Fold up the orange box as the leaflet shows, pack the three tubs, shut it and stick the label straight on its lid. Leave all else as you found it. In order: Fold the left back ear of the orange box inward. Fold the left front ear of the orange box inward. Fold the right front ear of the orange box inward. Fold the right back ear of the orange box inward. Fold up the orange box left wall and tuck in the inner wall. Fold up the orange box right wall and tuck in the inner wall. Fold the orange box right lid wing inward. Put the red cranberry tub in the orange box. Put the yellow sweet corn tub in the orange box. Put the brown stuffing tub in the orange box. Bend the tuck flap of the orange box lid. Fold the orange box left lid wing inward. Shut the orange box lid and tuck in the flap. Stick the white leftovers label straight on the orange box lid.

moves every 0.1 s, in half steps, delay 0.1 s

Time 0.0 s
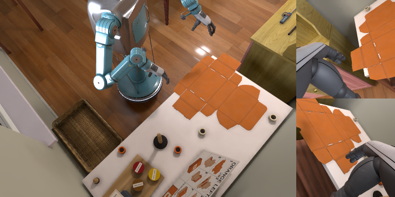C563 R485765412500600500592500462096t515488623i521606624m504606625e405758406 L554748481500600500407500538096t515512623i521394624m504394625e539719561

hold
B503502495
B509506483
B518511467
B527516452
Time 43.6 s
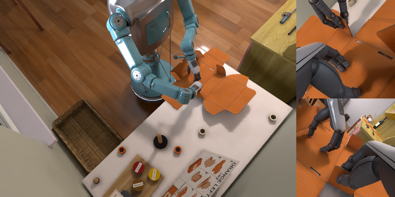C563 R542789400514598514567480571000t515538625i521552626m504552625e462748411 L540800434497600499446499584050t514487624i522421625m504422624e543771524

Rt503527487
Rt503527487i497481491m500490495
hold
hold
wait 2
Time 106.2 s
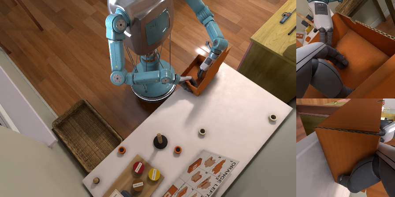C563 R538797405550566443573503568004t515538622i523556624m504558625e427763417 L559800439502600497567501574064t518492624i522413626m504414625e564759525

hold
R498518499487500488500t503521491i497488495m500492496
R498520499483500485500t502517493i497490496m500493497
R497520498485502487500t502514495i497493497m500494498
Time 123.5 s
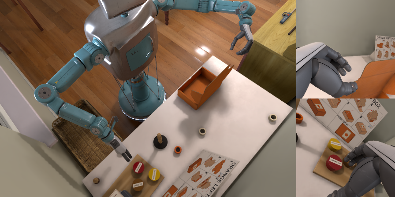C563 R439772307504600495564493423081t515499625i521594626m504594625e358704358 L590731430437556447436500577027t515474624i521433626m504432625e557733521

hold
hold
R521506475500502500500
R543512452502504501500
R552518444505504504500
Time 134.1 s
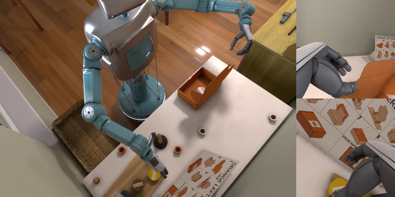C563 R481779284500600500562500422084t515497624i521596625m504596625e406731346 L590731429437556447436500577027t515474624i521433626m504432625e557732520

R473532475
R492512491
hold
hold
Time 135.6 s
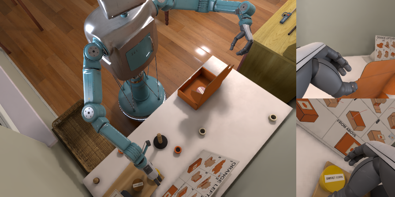C563 R476789281500600500562500422084t515497624i521596625m504596625e407734347 L590731429437556447436500577027t515474624i521433626m504432625e557732520

R502540501t500503500i500497500m500497500
R500524500t500509500i500492500m500492500
R500512500t500512500i500488500m500488500
R500506500t500512500i500488500m500488500
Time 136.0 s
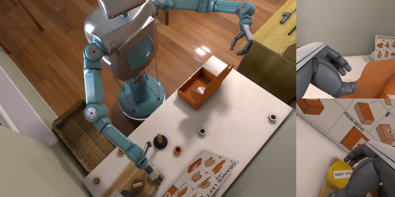C563 R476795281500600500562500422065t515507624i521587625m504586625e408736348 L590731429437556447436500577027t515474624i521433626m504432625e557732520

R500506500t500501500i500499500m501500500
Rt500505500i500498500m500499500
Rt501511500i500494500m500497500
Rt501517499i500489500m500494499
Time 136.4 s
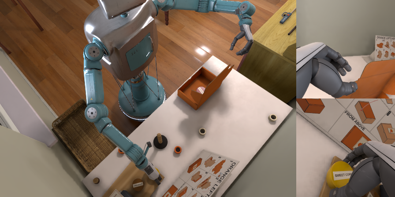C563 R476795281500600500562500422058t515511625i521584626m504584626e408736348 L590731429437556447436500577027t515474624i521433626m504432625e557732520

hold
Rt501516498i499489499m500493499
R500480500
R500444500
R510418510
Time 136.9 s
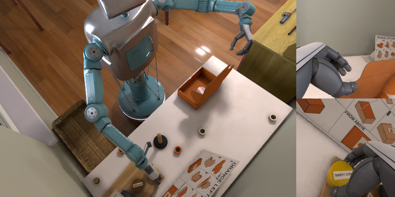C563 R476793281500600500562500422057t515512625i521583626m504583625e407734347 L590731429437556447436500577027t515474624i521433626m504432625e557732520

R528414533
R553432556500496500500e499480492
R575456577500492500500e515490496
R590478587502488501500e536500502
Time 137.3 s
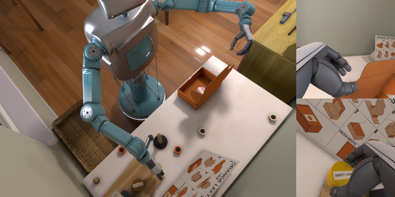C563 R484777289500600500563500423057t515511624i521583626m503583625e407731346 L590731429437556447436500577027t515474624i521433626m504432625e557733520

R603488586500486500500
R599496591500488500500
R584496605500490500500
R563494616500490500500
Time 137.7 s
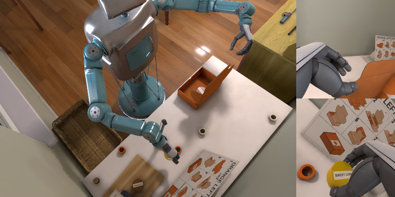C563 R504775309500600500570500428057t515511624i521583626m503583625e418733348 L590731429437556447436500577027t515474624i521433626m504432625e557733520

R543496624500490500500t500516498m501494499
R524496629500490497500e504516508
R502496636500490497500e494516505
R489496639500490497500e492520507
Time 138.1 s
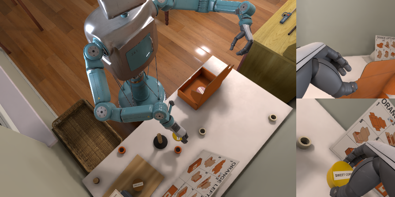C563 R511774335501600499575498434057t515511624i521583626m504583625e419737349 L590731429437556447436500577027t515474624i521433626m504432625e557733520

R485498641500490497500e502524511
R488498640500488497500e515524516
R493498641497486498500e532526521
R502498638497486498500e550526527
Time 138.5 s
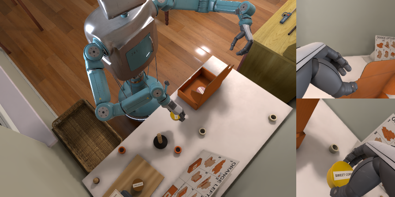C563 R509773365504600497580495440057t515511624i521583626m504583625e422742353 L590731429437556447436500577027t515474624i521433626m504432625e557733520

R509498636500486497500e563526536
R529500626500486500500e580520544
R560502611502486504500e597510554
R587504594504486505500e602498561
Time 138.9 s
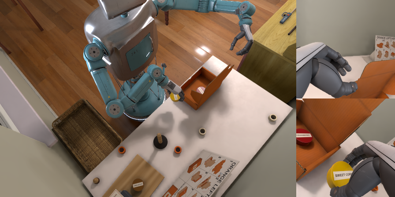C563 R514773395505600497586494449057t515511624i521583626m504583625e438746362 L590731429437556447436500577027t515474624i521433626m504432625e557733520

R597506581504486505500e594492562
R598508570502486504500e585486563
R601508562503486502500e578478563
R603510556503488502500e576456556
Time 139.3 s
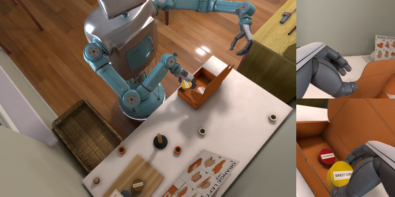C563 R532774409501600499590498457057t515511624i521583626m504583625e457743376 L590731429437556447436500577027t515474624i521433626m504432625e557733520

R600514554502488501500e574438552
R587530544502490501500e562438548
R565554530501490498500e540468544
R540576513e515506536
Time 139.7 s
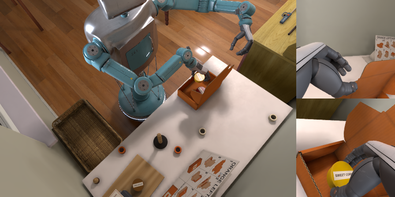C563 R552781421499600499594501465057t515511624i521583626m504583625e470732387 L590731430437556447436500577027t515474624i521433626m504432625e557732520

R519590501e500530527
R505582496
R499556494
R500530497t500508500i500495500m500497500
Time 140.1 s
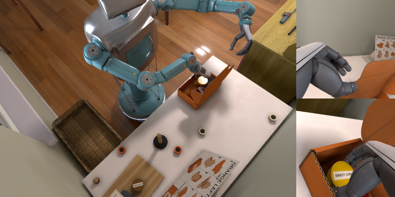C563 R555797421500600500594500466057t515511624i521583626m504583625e469738392 L590731429437556447436500577027t515474624i521433626m504432625e557733520

Rt501500500i500499500m500499500
Rt500499500i500501500m500501500
Rt500499500i500502500m500502500
Rt500499500i500503500m500503500
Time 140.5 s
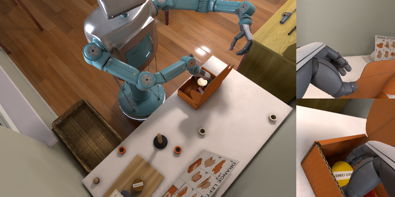C563 R555798421500600500594500466060t515509624i521584626m504584625e469739392 L590731429437556447436500577027t515474624i521433626m504432625e557733520

Rt500498500i500503500m500503500
Rt500496500i500503500m500503500
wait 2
Ri500501500
hold
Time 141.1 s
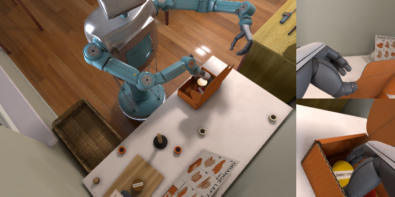C563 R555798421500600500594500466068t515505624i521588626m504588625e469739392 L590731429437556447436500577027t515474624i521433626m504432625e557733520

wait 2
R500458500
R497418500
R483398500500502500500
R462406497500504500500e493462455
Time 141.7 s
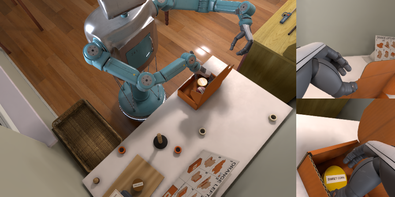C563 R553785421500600500594500465068t515505624i521588626m504588625e469734388 L590731429437556447436500577027t515474624i521433626m504432625e557733520

R434430478500508500500e476468435
R408458459498512499500e456480418
R392480445498514499500e438496412
R386490436498514499500t500497500i500503500m500503500e426506415
